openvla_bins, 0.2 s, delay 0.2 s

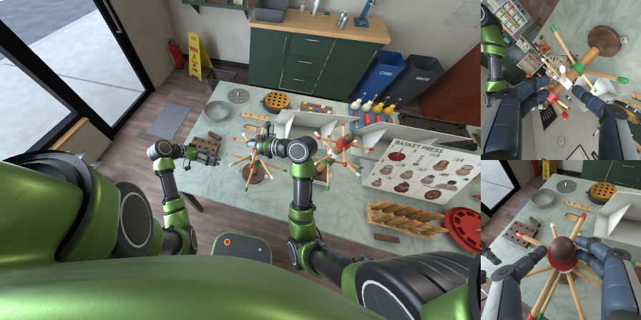R 80 -88 685, -17 -31 94, 97 -20 11, 41, tips 0 -30 145, 12 29 146, -12 29 146. L -112 -4 741, 93 24 26, -17 -33 93, 34, tips 0 26 145, 12 -25 147, -12 -25 147. Base. Camera 898, 0 -50 -86

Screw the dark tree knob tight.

129 128 128 129 125 122 82 128 128 128 128 128 128 128 128 128 128 128 128 128 128 128 68 128 128 128 128 128 128 128 128 128 128 128 128
